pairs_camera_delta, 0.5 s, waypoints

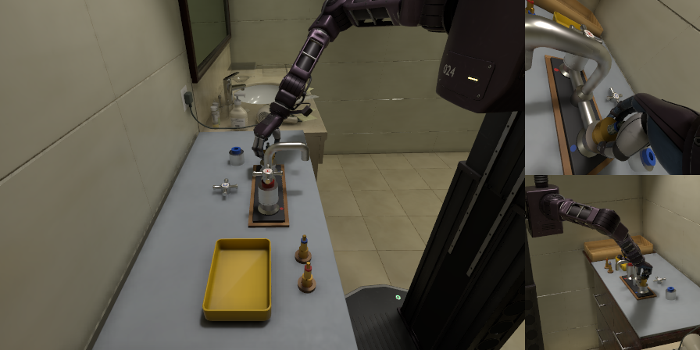R 17 -66 854, 3 84 54, -83 33 -46, 32, tips 12 17 104, 20 62 106, 5 61 106, -8 36 47, -18 35 42. Base. Camera 1321, -3 -84 -54

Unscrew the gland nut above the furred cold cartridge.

position x=+1 y=+0 z=+0 rotation rx=+1.0 ry=+20.6 rz=+12.9 grip=+15 thumb thumb_x=+0 thumb_y=-8 thumb_z=+0 index index_x=+0 index_y=+8 index_z=+0 middle middle_x=+0 middle_y=+9 middle_z=+0 ring ring_x=+0 ring_y=+0 ring_z=+0 little little_x=+0 little_y=+0 little_z=+2 | base forward=+0 left=+0 turn_left=+0.0
